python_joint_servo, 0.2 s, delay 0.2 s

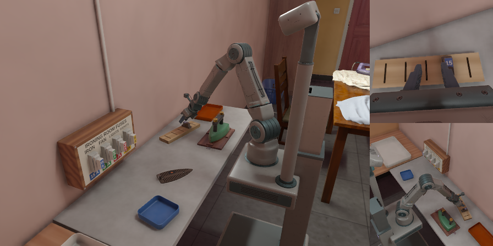R joints 34 26 16 123 28 -7 145, 581 -181 90, 60 -17 -79, -27 -96 0, 38. Torso joints 465. Base. Camera -116 1206 816, 40 -81 -43, -90 -43 -2
arm.servo_j([0.596, 0.456, 0.284, 2.144, 0.482, -0.123, 2.531])
arm.gripper.move(0.038)
torso.move(0.465)
base.move(0.000, 0.000, 0.000)

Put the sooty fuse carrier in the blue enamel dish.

arm.servo_j([0.642, 0.488, 0.240, 2.065, 0.440, -0.010, 2.511])
base.move(0.000, 0.000, 0.001)
